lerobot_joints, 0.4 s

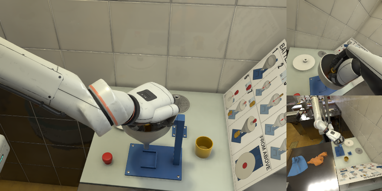R joints 4 13 110 48 53 -101, 629 132 1029, 3 24 -97, 71 68 19, 18, tips 22 42 177, 34 81 178, 9 81 178, -14 61 80, -31 59 72. Torso joints 517. Base. Camera 623 -410 1621, -1 74 -67, 100 0 -1
{"j1.pos": 4.2, "j2.pos": 12.7, "j3.pos": 110.1, "j4.pos": 48.0, "j5.pos": 53.3, "j6.pos": -101.1, "grip.pos": 13, "thumb_x.pos": 21.9, "thumb_y.pos": 41.9, "thumb_z.pos": 176.6, "index_x.pos": 34.0, "index_y.pos": 80.8, "index_z.pos": 178.1, "middle_x.pos": 9.0, "middle_y.pos": 81.1, "middle_z.pos": 177.8, "ring_x.pos": -14.2, "ring_y.pos": 60.9, "ring_z.pos": 79.5, "little_x.pos": -31.0, "little_y.pos": 58.9, "little_z.pos": 72.3, "t1.pos": 517.1, "forward.pos": 0.0, "left.pos": 0.0, "turn_left.pos": 0.0}

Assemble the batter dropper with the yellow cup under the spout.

{"j1.pos": 4.2, "j2.pos": 12.6, "j3.pos": 110.1, "j4.pos": 48.0, "j5.pos": 53.3, "j6.pos": -101.0, "grip.pos": 18, "thumb_x.pos": 21.8, "thumb_y.pos": 41.9, "thumb_z.pos": 176.6, "index_x.pos": 33.9, "index_y.pos": 87.9, "index_z.pos": 178.0, "middle_x.pos": 9.0, "middle_y.pos": 88.5, "middle_z.pos": 177.7, "ring_x.pos": -14.2, "ring_y.pos": 58.9, "ring_z.pos": 85.5, "little_x.pos": -31.0, "little_y.pos": 58.9, "little_z.pos": 76.3, "t1.pos": 517.2, "forward.pos": 0.0, "left.pos": -0.2, "turn_left.pos": 0.0}
